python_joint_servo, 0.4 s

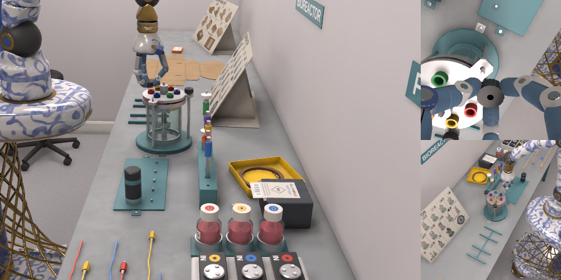R joints 17 12 29 123 -8 47 -165, 411 57 235, 0 0 -100, -100 -4 0, 21, tips 0 -19 146, 16 9 146, -15 9 146. Torso joints 579. Base. Camera 705 -1297 668, -7 91 -41, 100 9 3
arm.servo_j([0.301, 0.208, 0.511, 2.150, -0.144, 0.817, -2.884])
arm.gripper.move(0.021)
arm.move_thumb(0.000, -0.019, 0.146)
arm.move_index(0.016, 0.009, 0.146)
arm.move_middle(-0.015, 0.009, 0.146)
torso.move(0.579)
base.move(0.000, 0.000, 0.000)

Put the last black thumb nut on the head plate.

arm.servo_j([0.527, 0.324, 0.817, 2.168, -0.340, 0.780, -2.999])
arm.gripper.move(0.006)
arm.move_thumb(0.000, -0.007, 0.141)
arm.move_index(0.002, 0.000, 0.138)
arm.move_middle(-0.001, 0.001, 0.138)
